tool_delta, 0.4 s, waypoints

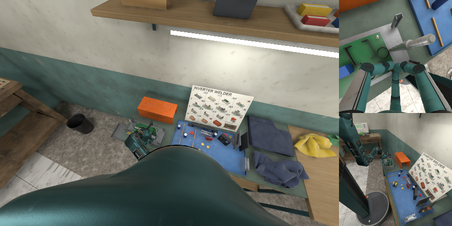R -123 806 290, 42 90 9, 29 -4 -95, 4, tips 0 -11 149, 2 1 145, -15 9 151. Base. Camera 852, 0 84 54, 100 0 0

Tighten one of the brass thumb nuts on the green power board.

R494502503461496578496t500506498i494497497m512494494 B500500500
